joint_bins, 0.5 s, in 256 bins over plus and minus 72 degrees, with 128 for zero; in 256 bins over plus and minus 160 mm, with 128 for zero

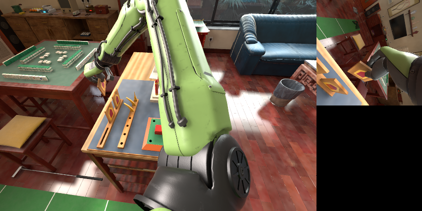R joints -43 137 92 -2 96, 606 -429 200, 29 -40 -87, 85 52 4, 4, tips 15 36 125, 23 54 125, 6 55 125, -10 40 61. Torso joints 683. Base. Head -62 46. Camera 73 -71 602, 34 -61 -72, -88 -48 -1

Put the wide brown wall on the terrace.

120 107 83 180 126 0 128 128 128 128 128 128 128 128 128 128 128 128 128 128 128 128 128 128
